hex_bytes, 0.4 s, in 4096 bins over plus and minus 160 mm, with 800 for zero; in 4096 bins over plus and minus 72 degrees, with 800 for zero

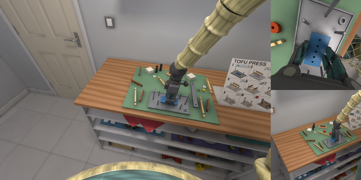R 219 588 519, 1 100 1, -23 1 -97, 54. Base. Camera 641, 0 70 72, 100 0 0

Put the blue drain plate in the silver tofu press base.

80B7EE8728008008009A0800800800
